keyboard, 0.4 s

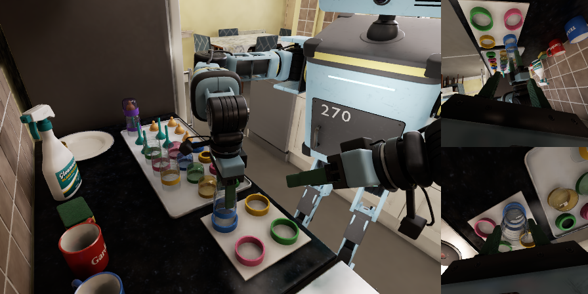R 15 412 466, 1 100 0, -28 1 96, 56. L 150 276 350, -62 60 51, -77 -37 -51, 58. Base. Camera 516, 0 52 86, 100 -1 0

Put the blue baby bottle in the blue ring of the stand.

R> d1 f10 x6
